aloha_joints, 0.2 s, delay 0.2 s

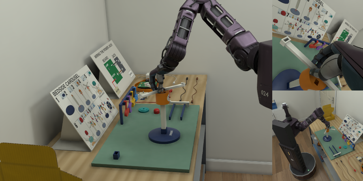R joints -11 135 -9 134 76 -70 135, 348 -394 240, 1 -4 -100, 20 -98 4, 7, tips 13 28 105, 20 48 105, 5 47 105, -8 36 47, -18 35 43. Torso joints 629. Base. Camera 1028 799 730, -41 -85 -34, -88 46 -7
[-0.187, 2.354, -0.152, 2.336, 1.323, -1.213, 2.349, 0.09, 0.013, 0.028, 0.105, 0.020, 0.048, 0.105, 0.005, 0.047, 0.105, -0.008, 0.036, 0.047, -0.018, 0.035, 0.043, 0.629, 0.000, 0.000, 0.000]

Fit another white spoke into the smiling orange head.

[-0.190, 2.352, -0.152, 2.337, 1.320, -1.213, 2.352, 0.25, 0.013, 0.020, 0.105, 0.020, 0.056, 0.105, 0.005, 0.055, 0.105, -0.008, 0.035, 0.048, -0.018, 0.035, 0.043, 0.629, 0.000, 0.000, 0.000]
